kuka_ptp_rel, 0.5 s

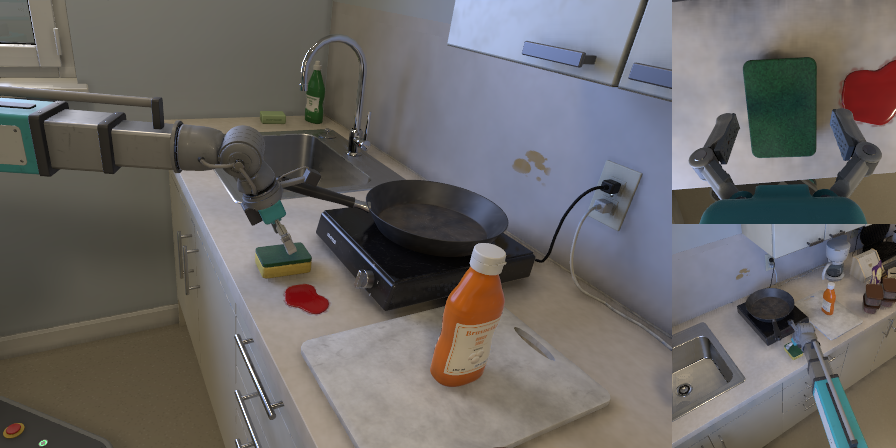R joints 68 72 72 9 -67 -22, 335 -641 968, 28 -31 -91, -75 -66 0, 70. Torso joints 645. Camera -381 -942 1408, 86 25 -45, 32 -94 9

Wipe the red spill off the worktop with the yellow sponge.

PTP_REL {A1 0.01, A2 -0.2, A3 -0.2, A4 0.13, A5 0.28, A6 -0.06}
